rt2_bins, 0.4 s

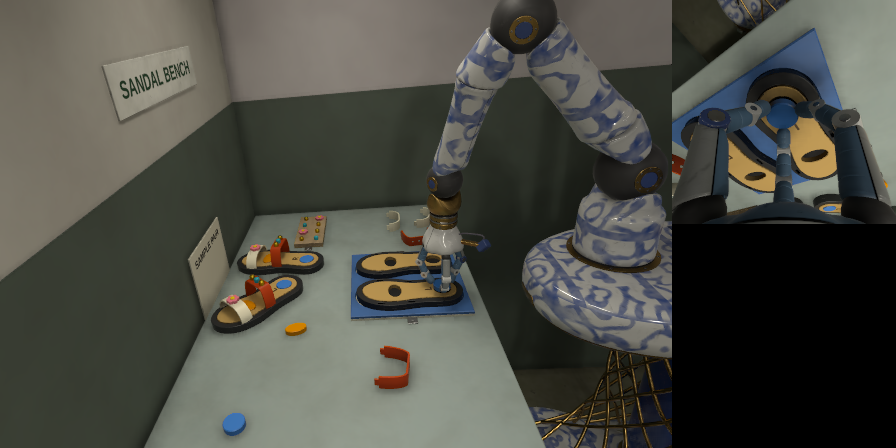R 373 -93 48, 1 0 -100, 87 50 1, 34, tips 0 -26 146, 20 12 146, -22 12 146. Base. Camera 532 767 638, 8 -89 -44, -100 -4 -9

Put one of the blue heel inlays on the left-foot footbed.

0 128 128 125 128 128 128 222 128 128 128 129 127 128 129 128 127 128 128 128
